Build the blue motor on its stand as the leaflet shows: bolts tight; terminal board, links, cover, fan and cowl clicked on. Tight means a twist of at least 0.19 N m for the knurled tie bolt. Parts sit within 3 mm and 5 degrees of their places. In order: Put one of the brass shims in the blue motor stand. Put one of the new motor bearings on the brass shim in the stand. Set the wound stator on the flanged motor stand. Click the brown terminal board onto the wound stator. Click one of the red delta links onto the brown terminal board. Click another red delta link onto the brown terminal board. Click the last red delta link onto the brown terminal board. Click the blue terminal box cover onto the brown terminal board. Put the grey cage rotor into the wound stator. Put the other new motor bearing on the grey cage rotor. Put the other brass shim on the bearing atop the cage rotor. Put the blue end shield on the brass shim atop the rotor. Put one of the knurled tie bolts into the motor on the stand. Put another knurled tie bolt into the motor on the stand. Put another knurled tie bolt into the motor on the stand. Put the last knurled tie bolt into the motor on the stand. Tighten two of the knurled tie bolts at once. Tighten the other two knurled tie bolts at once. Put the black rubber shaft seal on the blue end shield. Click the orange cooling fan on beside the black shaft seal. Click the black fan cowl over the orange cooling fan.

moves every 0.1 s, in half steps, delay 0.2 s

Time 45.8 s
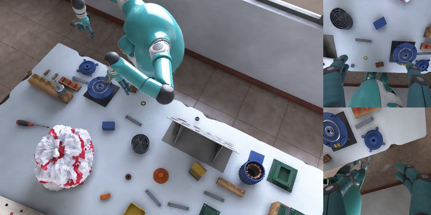C562 R390809542500600499429501570084t500449645i512550647m488550646e379763613 L450801437500600500412500547126t500575646i512426647m488426647e513755399

R486476543
R491486525503502499500
R496494512
hold
hold
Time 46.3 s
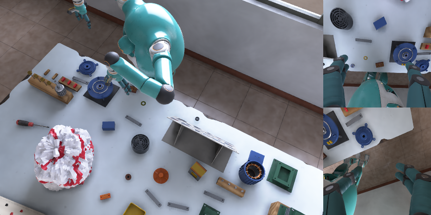C562 R386802556500600500433500574084t500449645i512550647m488550646e390757629 L450801437500600500412500547126t500575646i512426647m488426647e513755399

hold
B499501500
B497504500
B494507500
B491510500
R503498499 B489513500
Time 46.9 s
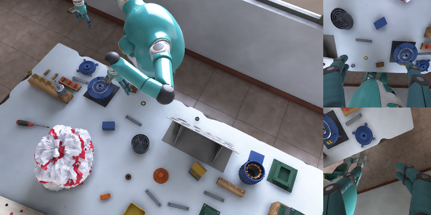C562 R387802555500600500433500574084t500449645i512550647m488550646e391757629 L451801437500600500412500547126t500575646i512426647m488426647e514755398

B487515500
B485517501
B483520501
B481523500
B478525500
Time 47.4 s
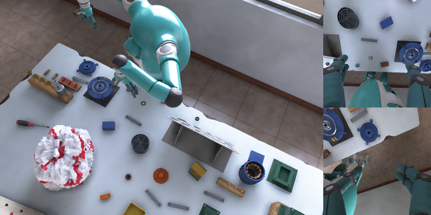C562 R397802551500600500432500574084t500449645i512550647m488550646e400757625 L461801433500600500412500547126t500575646i512426647m488426647e523755395

B476527500
B475529501
B474530501
B472532500
B471534500
